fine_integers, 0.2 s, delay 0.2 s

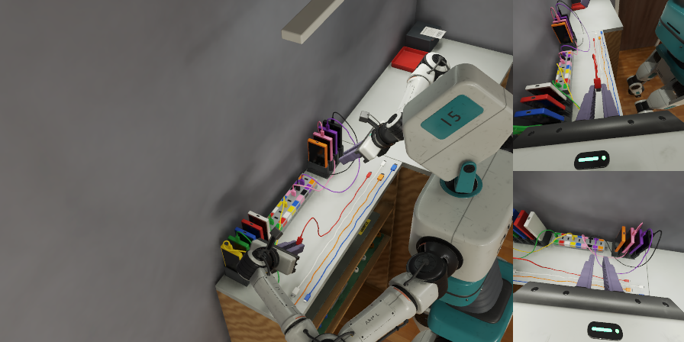R 441 -97 242, 64 0 -77, 0 -100 0, 20. L 434 222 164, -1 -78 -63, -100 1 0, 15. Base. Camera -141 1035 1544, 44 -53 -72, -83 -55 -11
44053,-9668,24232,29501,-51,10700,1984,43407,22229,16351,16863,-16934,7982,1488,0,0,0

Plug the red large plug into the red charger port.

42079,-2632,24902,29513,-49,10746,2484,43022,13891,17895,13802,-13920,10759,0,-2,4,2
